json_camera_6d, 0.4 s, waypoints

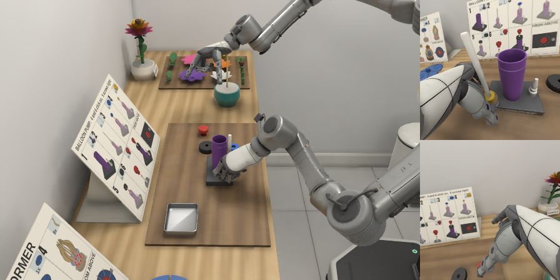R -24 -218 1509, -24 97 -7, -92 -21 33, 74, tips 9 -10 133, 17 112 134, 7 47 80, -11 43 71. L 59 108 1339, -15 57 81, 89 -27 36, 18, tips 16 -26 122, 18 -73 123, 7 -47 74, -11 -43 66. Base. Camera 906, -2 -82 -58
{"right": {"position": [-0.024, -0.218, 1.509], "rotation": [-0.306, -0.144, -0.941, -0.920, -0.209, 0.331], "gripper": 0.074, "thumb": [0.009, -0.010, 0.133], "index": [0.017, 0.112, 0.134], "middle": [0.007, 0.047, 0.080], "ring": [-0.011, 0.043, 0.071]}, "left": {"position": [0.059, 0.108, 1.339], "rotation": [-0.425, -0.775, 0.467, 0.893, -0.274, 0.358], "gripper": 0.018, "thumb": [0.016, -0.026, 0.122], "index": [0.018, -0.073, 0.123], "middle": [0.007, -0.047, 0.074], "ring": [-0.011, -0.043, 0.066]}, "base": [0.000, 0.000, 0.000]}

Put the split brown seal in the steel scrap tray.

{"right": {"position": [-0.024, -0.218, 1.509], "rotation": [-0.306, -0.144, -0.941, -0.920, -0.209, 0.331], "gripper": 0.073, "thumb": [0.008, -0.010, 0.133], "index": [0.016, 0.112, 0.134], "middle": [0.006, 0.047, 0.080], "ring": [-0.011, 0.043, 0.071]}, "left": {"position": [0.056, 0.083, 1.322], "rotation": [-0.425, -0.776, 0.467, 0.893, -0.273, 0.358], "gripper": 0.003, "thumb": [0.017, -0.038, 0.119], "index": [0.019, -0.061, 0.119], "middle": [0.007, -0.048, 0.070], "ring": [-0.011, -0.045, 0.061]}, "base": [0.000, 0.000, -0.001]}
